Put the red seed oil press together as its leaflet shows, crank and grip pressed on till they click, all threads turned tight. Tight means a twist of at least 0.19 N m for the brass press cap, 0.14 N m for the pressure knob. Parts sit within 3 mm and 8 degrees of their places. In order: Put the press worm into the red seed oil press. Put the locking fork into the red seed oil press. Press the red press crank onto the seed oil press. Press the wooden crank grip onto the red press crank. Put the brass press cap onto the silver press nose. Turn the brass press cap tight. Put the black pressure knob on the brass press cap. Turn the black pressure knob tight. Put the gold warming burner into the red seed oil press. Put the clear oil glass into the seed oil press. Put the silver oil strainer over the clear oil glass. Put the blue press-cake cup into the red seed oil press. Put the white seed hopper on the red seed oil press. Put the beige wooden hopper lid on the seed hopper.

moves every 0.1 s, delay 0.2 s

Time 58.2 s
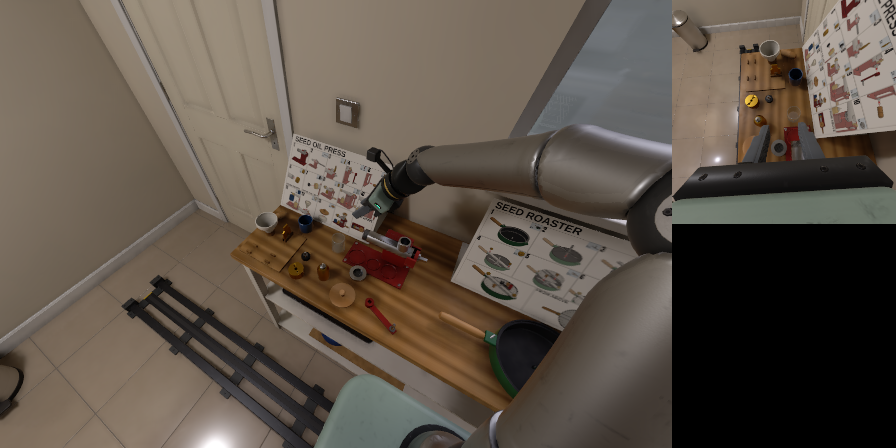C549 R511625372451582528550500587039e564535282 E529549

R454519519500500500503
R458528518
R462534517501500500500e481525533
R464539516
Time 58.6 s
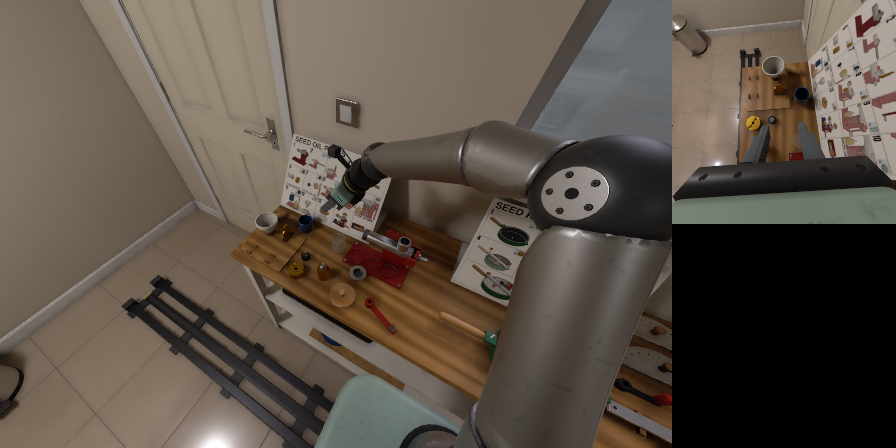C549 R490632381451583527550501587042e554542295 E529549

R467541515
R468542514
R469541514
R471539513
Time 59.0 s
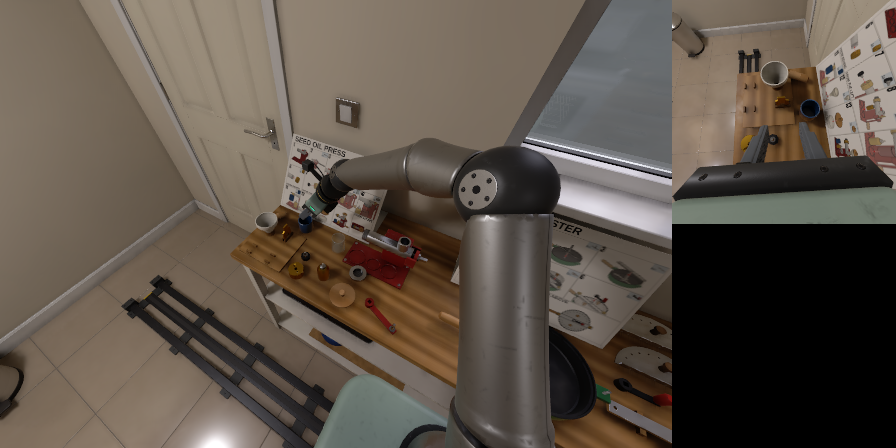C549 R474649388451582528550500587042e544555309 E529549

R474536512
R482529509
R491521505
R497510502
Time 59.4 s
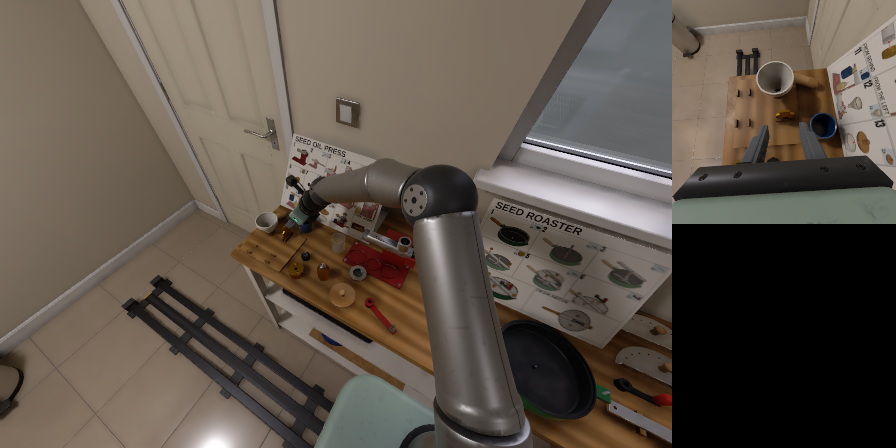C549 R461665393451582528550500587042e534567317 E529549

hold
hold
hold
hold
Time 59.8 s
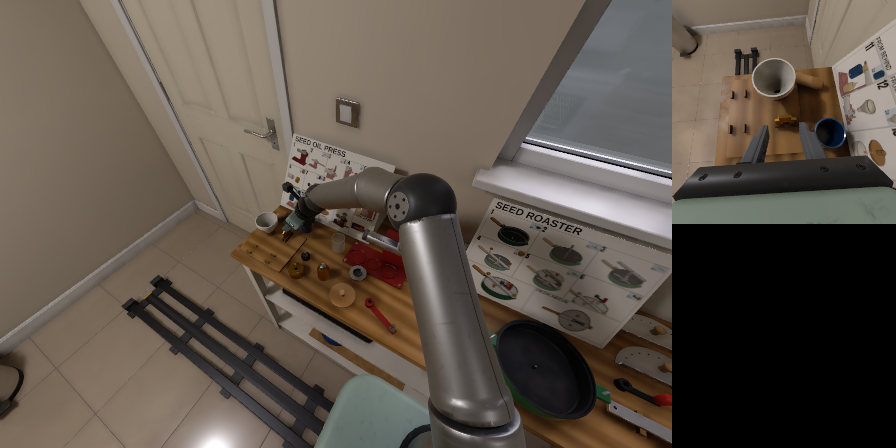C549 R460669394451582528550500587042e533569318 E529549

R496507504
R491514507500500501500
R490517507
R491515506
R492512505
